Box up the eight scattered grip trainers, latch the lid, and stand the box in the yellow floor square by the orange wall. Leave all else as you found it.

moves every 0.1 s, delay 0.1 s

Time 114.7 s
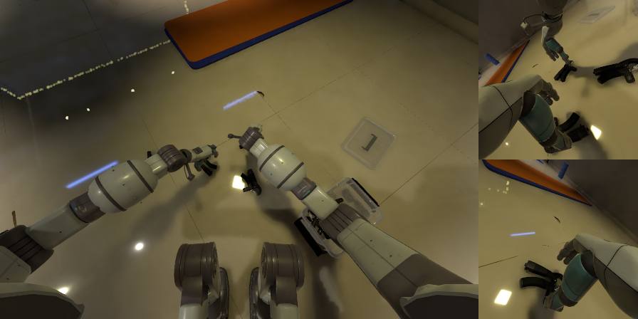C569 R518703360500600500538500593090t521503653i530613655m506613655e583634247 L455698326499600500431499428090t521497653i530387655m505387655e362605231 E500569

R500500500 L476512499499509499500
L481508500500507499500
L490505500
L496502500
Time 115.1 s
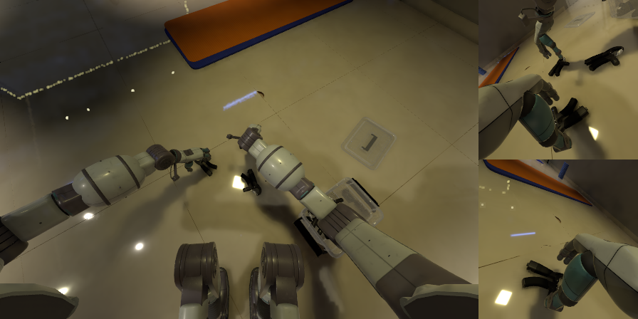C569 R518704360500600501538500593090t521503653i530613655m506613655e583634247 L445703325499600500421500438090t521497653i530387655m505387655e356596237 E500569

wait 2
L500500500
hold
R501500500 L501500500
R502500500
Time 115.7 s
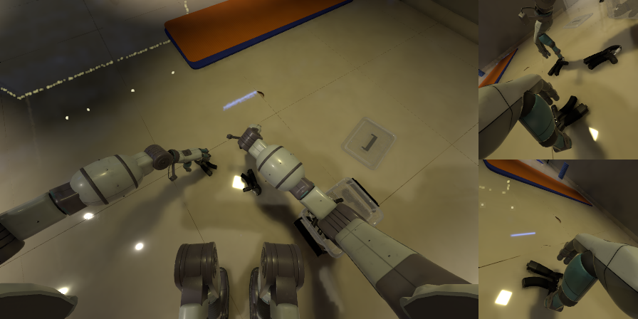C569 R518703360500600501538499593090t521503653i530613655m506613655e583634247 L444703325500600500421500439090t521497653i530387655m505387655e355595237 E500569

L501500499
hold
hold
hold
R498506503 L504505503
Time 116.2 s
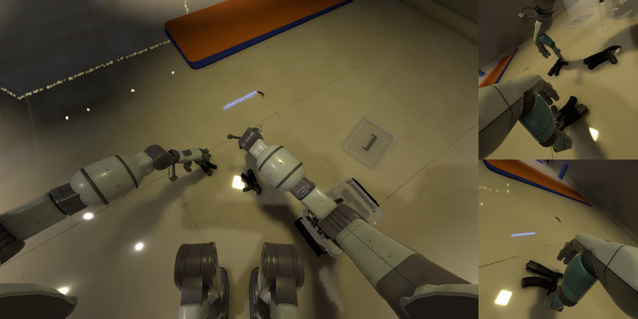C569 R518703360500600501538499593090t521503653i530613655m506613655e583634247 L444703325500600500421500439090t521497653i530387655m505387655e355596237 E500569

R497512508 L509512506
R495520513500499499500 L515520508
R495525516 L517525510500499500500
R495528512e487499512 L514527508
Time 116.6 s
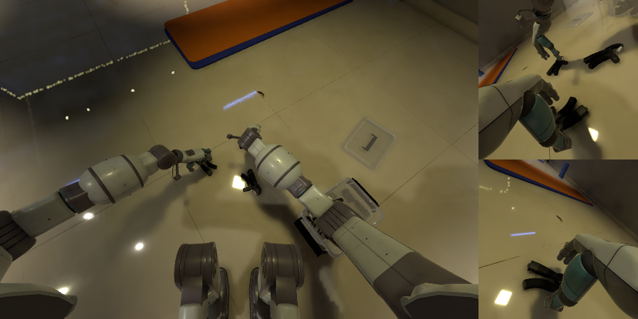C569 R517708363500600500537500593090t521503653i530613655m506613655e580634249 L447708327500600500421500439090t521497653i530387655m505387655e359600239 E500569

R498527506 L508527505
R498522502 L502523502
R499515501 L501517500
R500508500 L500509499
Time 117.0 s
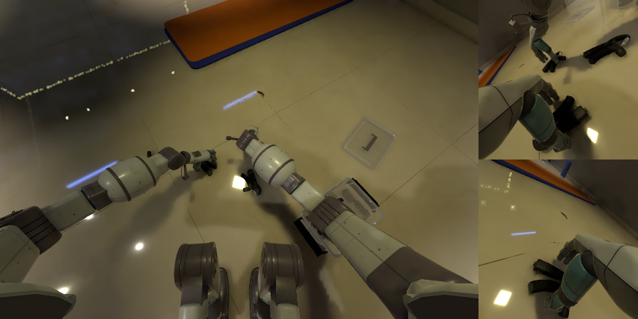C569 R516719366501600500537500593090t521503653i530613655m506613655e575634253 L451718330500600500421500438090t521497653i530387655m505387655e366606242 E500569

hold
R500500500
hold
Rt500501500i500498500m500498500 Lt500499500i500502500m500501500
Rt500505500i500495500m500495500 Lt500495500i500505500m500505500
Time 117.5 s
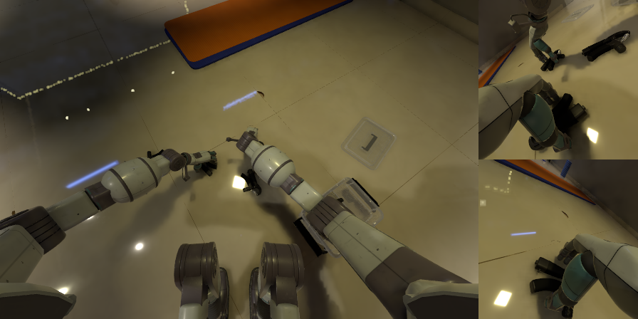C569 R516721366500600501537499593090t521503653i530613655m506613655e574634253 L451721329500600500421500438090t521497653i530387655m505387655e367607242 E500569

Li500505500
Rt500505500i500495500m500495500 Lt500495500i500505500m500505500
Rt500504500i500495500m500495500 Lt500496500i500505500m500505500
Rt500504500i500495500m500495500 Lt500496500i500505500m500505500
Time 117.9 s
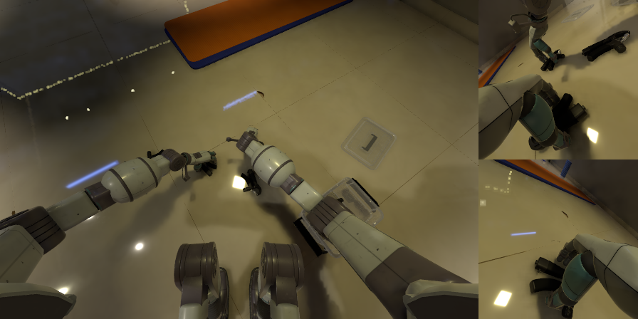C569 R516721366500600501537499593079t521508653i530607655m506607655e574634253 L451721329500600500421500438079t522492653i530393655m505393655e367607242 E500569

Rt500504500i500495500m500495500 Lt500496500i500505500m500505500
Rt500504500i500495500m500495500 Lt500496500i500505500m500505500
Rt500504500i500495500m500495500 Lt500496500i500505500m500505500
Rt500504500i500495500m500495500 Lt500496500i500505500m500506500
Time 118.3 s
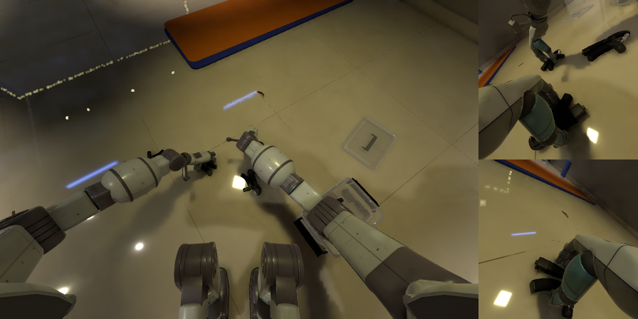C569 R516721366500600501537499593068t521512653i530600655m506601655e574634253 L451721329500600500421500438068t522488653i530399655m506399655e367607242 E500569

Rt500504500i500495500m500495500 Lt500496500i500505500m500506500
Rt500499500i500495500m500495500 Lt500496500i500505500m500506500
Rt500499500i500495500m500495500 Lt500496500i500499500m500506500
Ri500495500m500495500 Lt500501500i500498500m500506500
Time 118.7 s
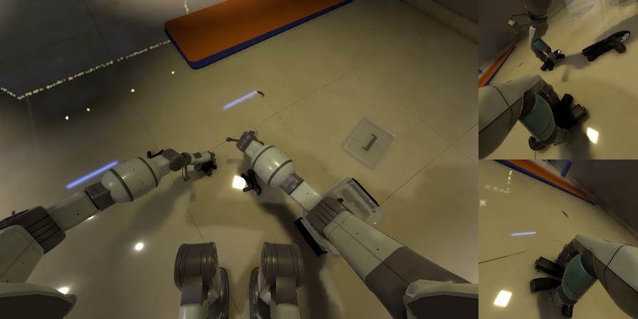C569 R516721366500600501537499593060t521515653i530594655m506595655e574634252 L451721329500600500421500438058t522484653i530404655m506406655e367607242 E500569

Ri500495500m500495500 Lt500501500m500506500
Ri500495500m500495500 Lt500496500i500503500m500502499
Rt500503500i500499500m500499500 Lt501485498i500509499m500503498
Rt500513499i500495499m500498499 Lt501475497i499515498m500506498
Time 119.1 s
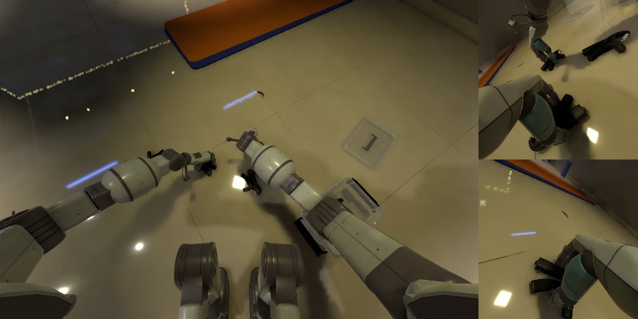C569 R516721366500600501537499593056t521513653i530589655m506590655e574634253 L451721329500600500421500438056t522484653i530404655m506410655e367607242 E500569

Rt501522497i500490497m500496498 Lt501474496i499515498m501508498
Rt502528496i500485496m500492497 Lt501474495i500517497m501510497
Rt502525496 Lm501511497
Rt502526496i499482496m500490497 Lm500511497
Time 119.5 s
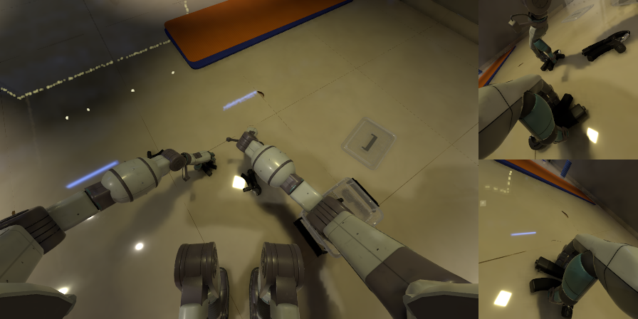C569 R516721366500600501537499593053t522517653i530590654m506590654e574634252 L451721329500600500421500438053t521480653i530405655m506409655e367607242 E500569

Rm500490498
hold
hold
R500492500 L500493501
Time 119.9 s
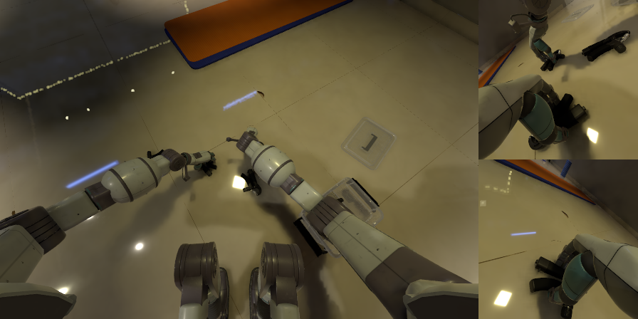C569 R516721366500600501537499593052t522517653i529589654m505589654e574634252 L451721329500600500421500438053t521481653i530405654m506410655e367607242 E500569

R500483499 L500485500
R501472496 L500473500e488489498
R502465491500499500500e518498493 L499465498500499500500e485486496
R503459481e523499487 L499455498500496500500
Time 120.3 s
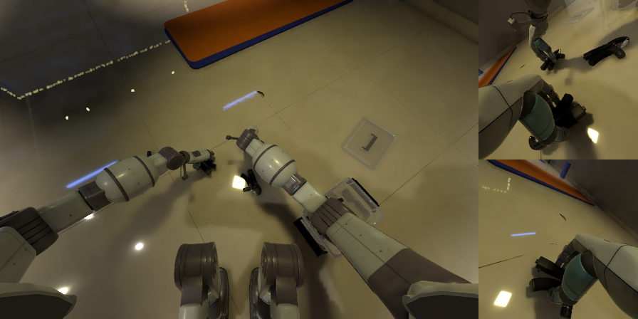C569 R516713365500600501537499593052t522517653i529589654m505589655e576634251 L451713329500600500421500438053t521481653i530405654m506410655e365605241 E500569

R504457470t500527496e525500480 L498450495500492500500
R505457463e525500475 L498447494500490500500
R506458461499499500500e525499475 L497447494499490500500
R505460461e523498477 L497451495500491500500
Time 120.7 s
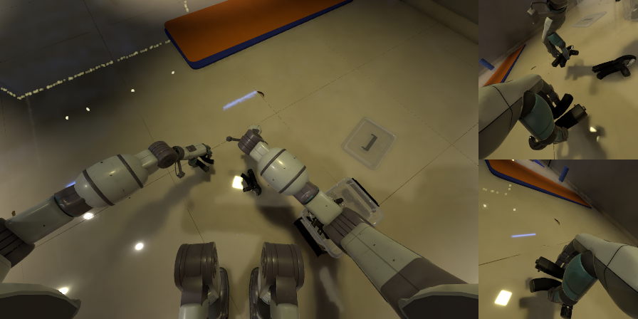C569 R518695353500600502536498593052t521517653i529589654m505589655e586634243 L451693327500600500429500430053t521481653i530405654m506410655e358599234 E500569

R505461461e521498479 L498457495500492500500
R505463464e518498481 L498465495500493501500t503474495
R505467468499499499500e515497484 L498470496499494501500
R503473473e511497488 L499477497500496500500
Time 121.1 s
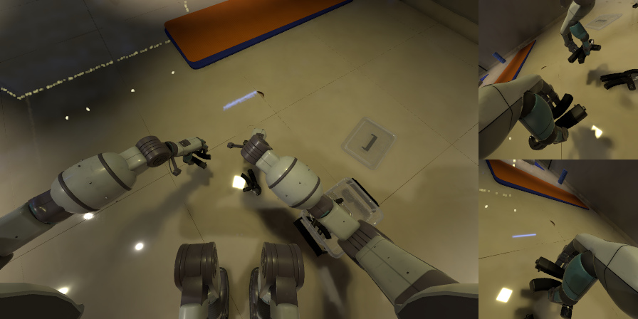C569 R520679337499600502535499594052t521517653i529589654m505589655e596633234 L449675325499600500438500422053t521481653i530405654m506410655e353594229 E500569

R503478478e509498491 L499484498500497500500
R502484484 L500493499
R501489489499500500500 L500497500
R501494495
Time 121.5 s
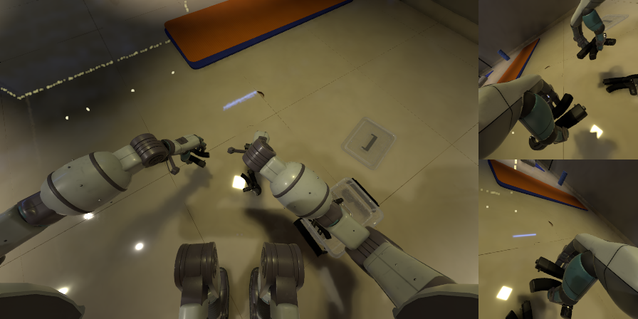C569 R521671329500600501534499594052t521517653i529589654m505589655e600632229 L449670325500600500441500420053t522481653i530405654m506410655e351593228 E500569

hold
hold
hold
B499500497
B496499488
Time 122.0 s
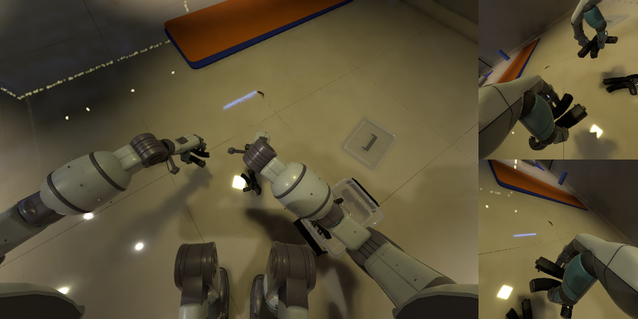C569 R521670328500600501534499594052t521517653i529589654m505589655e600632229 L449670325500600500440500420053t522481653i530405654m506410655e351592228 E500569

B492498475
R500499499 B488498461
B485498449
B482497439
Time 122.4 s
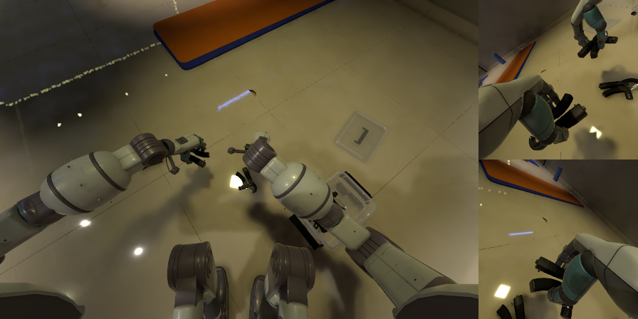C569 R521670328500600501534499594052t521517653i529589654m505589655e600632229 L449670324500600500440500420053t522481653i530405654m506410655e351592228 E500569

B479496431
B477496425
B476497422
B476497421
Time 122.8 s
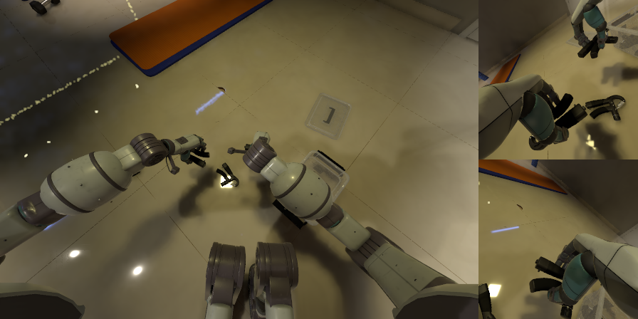C569 R521670328500600501534499594052t521517653i529589654m505589655e600632228 L449670325500600500440499420053t522481653i530405654m506410655e351592228 E500569

B476497423
B478497427
B480497434
B483497443
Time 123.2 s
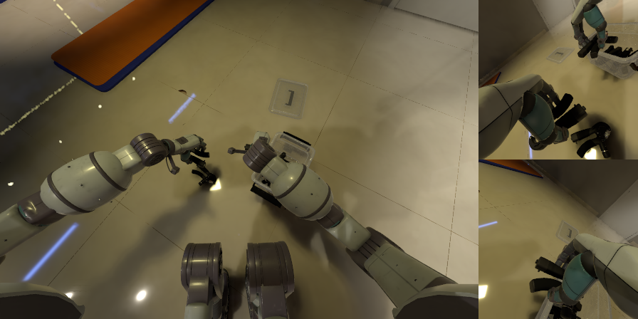C569 R521670328500600501534499594052t521517653i529589654m505589655e600632229 L449670325499600500440499420053t522481653i530405654m506410655e351593228 E500569

B486498454
B490498466
B494499479
hold
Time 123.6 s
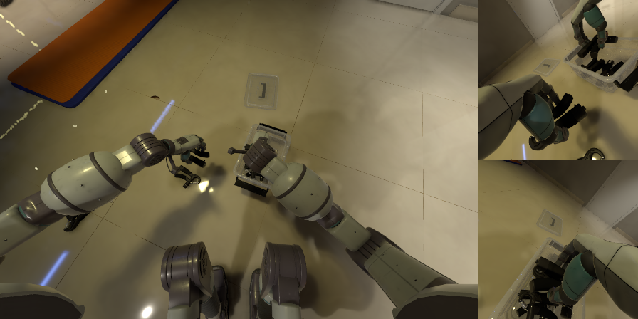C569 R521670328499600501534499594052t521517653i529589654m505589655e600632229 L449670325499600500440499420053t522481653i530405654m506410655e351593228 E500569

hold
hold
hold
hold
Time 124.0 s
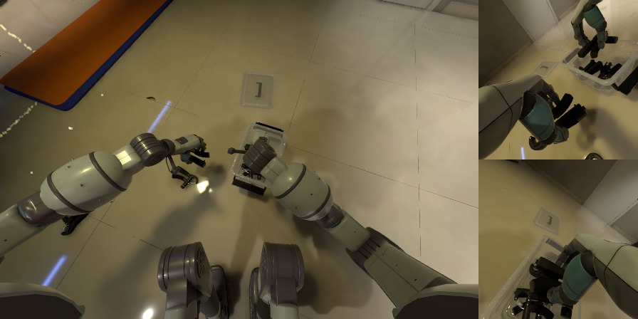C569 R521670328500600501534499594052t521517653i529589654m505589655e600632228 L449670325500600500440500420053t522481653i530405654m506410655e351592228 E500569

R499506500
R499514500
R499525500
R499532500e499501494
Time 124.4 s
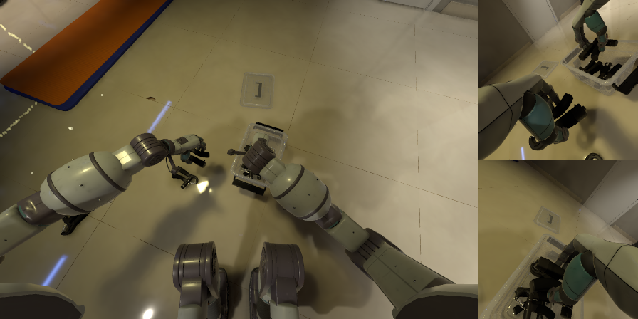C569 R521674328500600501534499594052t521517653i529589654m505589655e600632228 L449670325500600500440500420053t522481653i530405654m506410655e351592228 E500569

R499541500e498502494
R499546500e496502494
R499545500e495503493
R500540500t500527496e494503495
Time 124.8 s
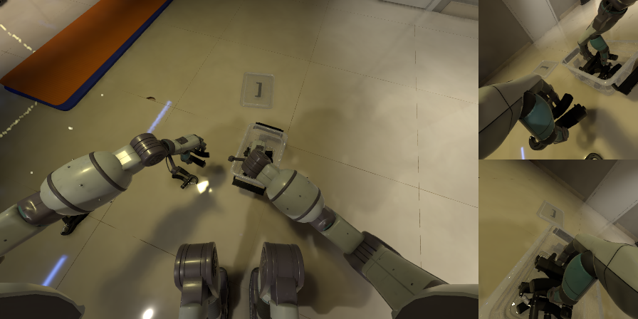C569 R520692328500600500534500594052t521517653i529589654m505589655e598633225 L449670325500600500440500420053t522481653i530405654m506410655e351592228 E500569

R500534500e495503496
R500528500e495502497
R500520500e496501498
R500514499e498501499
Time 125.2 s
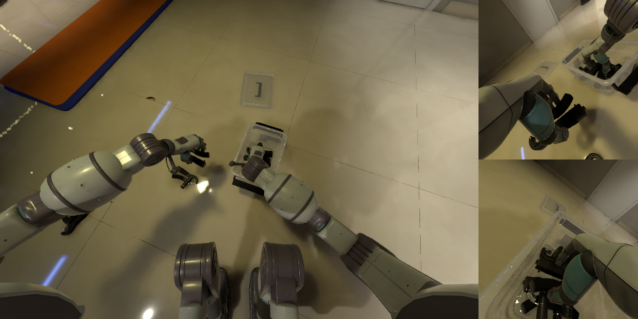C569 R521705328500600500534500594052t521517653i529589654m505589655e596634224 L449670325500600500440500420053t522481653i530405654m506410655e351592228 E500569

R500507500
R500502500
hold
hold
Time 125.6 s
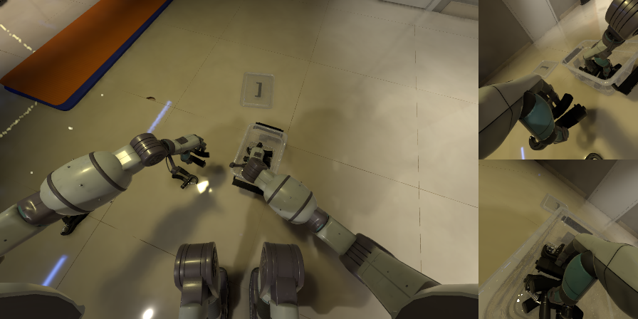C569 R521708328500600501534499594052t520516653i529589654m505589655e595635224 L449670325500600500440500420053t522481653i530405654m506410655e351592228 E500569

hold
hold
R499499501
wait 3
R500499500t500514499i500492499m500495499
R500498500t501500500i500499500m500499500
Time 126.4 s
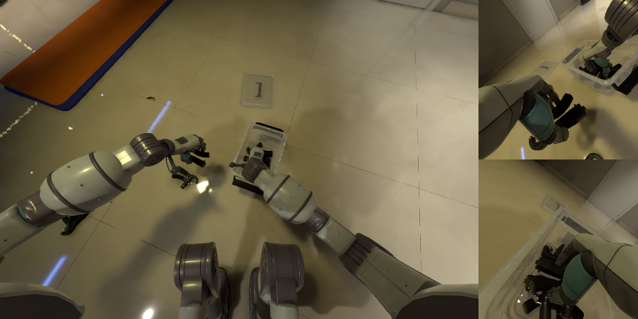C569 R520708328500600501534499594052t520516653i529589654m505589655e595635224 L449670325500600500440500420053t522481653i530405654m506410655e351592228 E500569

Rt500499500i500501500m500501500
R500498500
Rt499500500i500501500m500501500
R500498500i500501500m500502500
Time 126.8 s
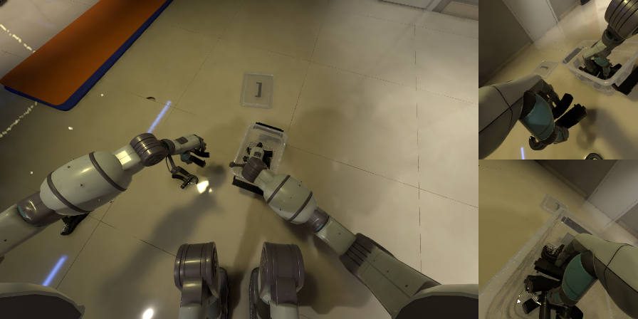C569 R520707328500600501534499594055t521514653i529590654m505590655e595635224 L449670325500600500440500420053t522481653i530405654m506410655e351592228 E500569

R500493500t500497500i500508500m500508500
R500485500t501495500i500511500m500512500 L501499500
R500475499t501493500i500513500m500513500 L507499502
R500465499t501491500i500512500m500512499e507497503 L515499504
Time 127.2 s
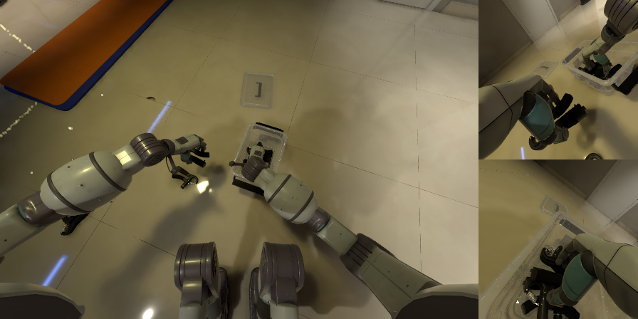C569 R520703328500600501534499594068t521511653i529599655m505600655e595635224 L449670325500600500440500420053t522481653i530405654m506410655e351592228 E500569

R500455500t500490500i501511500m501511500e509496506 L525500506
R501448501t500493500i501508500e508496508 L534500508
R505446502t500497500e509495509 L544499511
R511448505499501500500t500501500i500502500e509495510 L550499512
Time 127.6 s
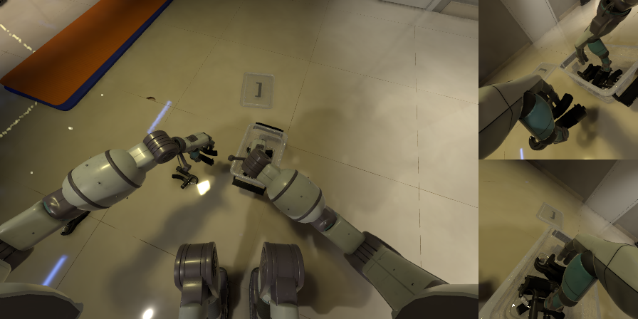C569 R520684328500600501534499594091t521501653i530612655m506612655e599633225 L461670327500600499440499420053t522481653i530405654m506410655e358600231 E500569

R524462511499508500500e507496509 L554499513
R536478516500515500500e503498506 L555500513
R545491520499518500500e502498503 L555499514
R550497523499519500500e503498504 L555499513
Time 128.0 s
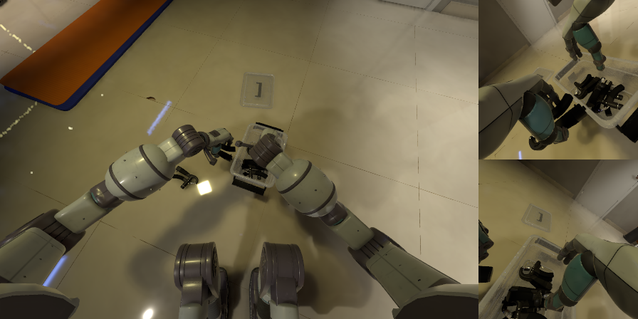C569 R531670333499600501547499588090t521502653i530613655m506613655e602631228 L483670333500600499441499420053t522481653i530405654m506410655e375614240 E500569

R552500524500519499500e503498505 L555499513
R552500524500519499500e503498507 L555499513
R551500523500519499500e501498508 L555499513
R551499523500518499500e501498510 L555499513
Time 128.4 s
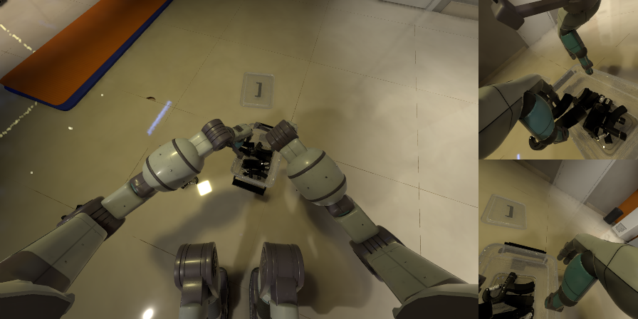C569 R553670343499600501569500572090t521502653i530613655m506613655e603631230 L506670339500600499441499420053t522481653i530405654m506410655e395624250 E500569

R546500521500517499500e500498510 L555500513
R542499519500515499500e500498511 L553503512501500500500
R534500516500513499500e500498511 L545517511
R529500513501511499500 L534532508
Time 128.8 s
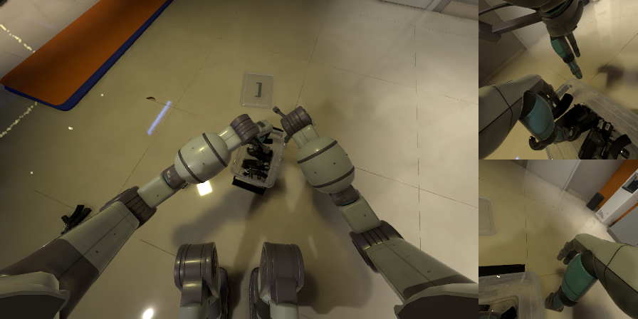C569 R572670352499600500584500554090t521502653i530613655m506613655e603630234 L528671344499600499441499420053t522481653i530405654m506410655e415629259 E500569

R521500510501508500500 L519546504
R515499507500505500500 L507551501
R508499504 L499550499e505505491
R503500501500501499500 L497545499e503503493
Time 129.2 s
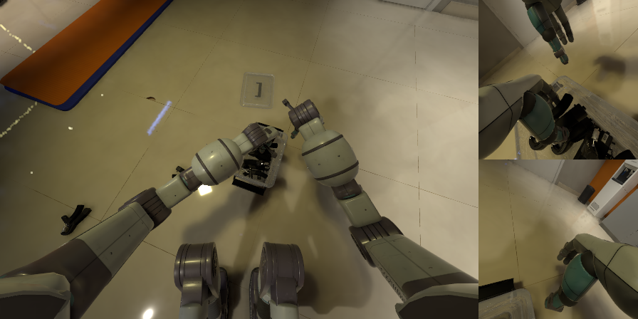C569 R580670356499600501589501545090t521502653i530613655m506613655e603629237 L536690346499600499441499420053t522481653i530405654m506410655e427632259 E500569

L498537500e504503494
L498530500
L498522500
L499515499
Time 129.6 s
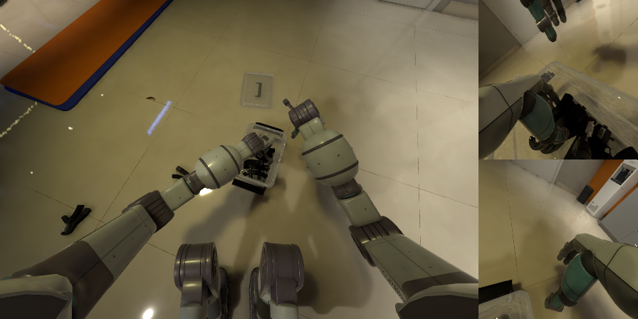C569 R580670355500600501589500545090t521502653i530613655m506613655e603629238 L535705346499600499441499420053t522481653i530405654m506410655e429633257 E500569

L500508499
hold
hold
hold
